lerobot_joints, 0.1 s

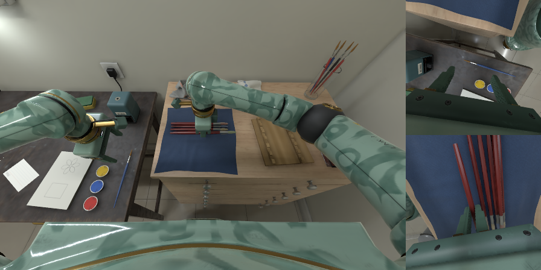R joints 70 10 -77 89 103 -119 25, 450 -1 866, -1 -1 -100, 100 0 -1, 10. L joints 50 69 -55 138 97 -109 8, 365 279 913, 18 0 -98, -98 0 -18, 79. Torso joints 317. Base. Head 0 58. Camera 143 0 1339, 53 0 -85, 0 -100 0
{"right_j1.pos": 70.0, "right_j2.pos": 10.3, "right_j3.pos": -77.1, "right_j4.pos": 89.1, "right_j5.pos": 103.4, "right_j6.pos": -119.4, "right_j7.pos": 24.6, "right_grip.pos": 9, "left_j1.pos": 49.7, "left_j2.pos": 68.7, "left_j3.pos": -55.3, "left_j4.pos": 137.7, "left_j5.pos": 96.6, "left_j6.pos": -108.7, "left_j7.pos": 7.8, "left_grip.pos": 72, "t1.pos": 317.3, "forward.pos": 0.0, "left.pos": 0.0, "turn_left.pos": 0.0, "pan.pos": 0.0, "tilt.pos": 58.0}

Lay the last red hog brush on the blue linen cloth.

{"right_j1.pos": 68.6, "right_j2.pos": 7.9, "right_j3.pos": -77.3, "right_j4.pos": 86.3, "right_j5.pos": 100.5, "right_j6.pos": -117.4, "right_j7.pos": 23.6, "right_grip.pos": 7, "left_j1.pos": 49.8, "left_j2.pos": 68.6, "left_j3.pos": -55.3, "left_j4.pos": 137.7, "left_j5.pos": 96.6, "left_j6.pos": -108.8, "left_j7.pos": 7.8, "left_grip.pos": 72, "t1.pos": 317.3, "forward.pos": 0.0, "left.pos": -0.1, "turn_left.pos": 0.0, "pan.pos": 0.0, "tilt.pos": 58.0}
